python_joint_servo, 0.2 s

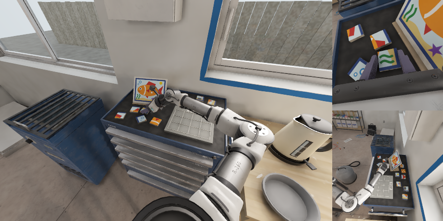R joints 45 89 -93 100 -67 41 -31, 801 207 981, 20 74 -64, 96 -26 -1, 49. Torso joints 669. Base. Camera 253 11 1469, 74 9 -66, 13 -99 0
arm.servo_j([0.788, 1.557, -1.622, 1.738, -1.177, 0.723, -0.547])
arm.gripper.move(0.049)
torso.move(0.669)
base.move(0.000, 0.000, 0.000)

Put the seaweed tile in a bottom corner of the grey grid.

arm.servo_j([0.797, 1.603, -1.599, 1.759, -1.167, 0.724, -0.495])
arm.gripper.move(0.039)
torso.move(0.670)
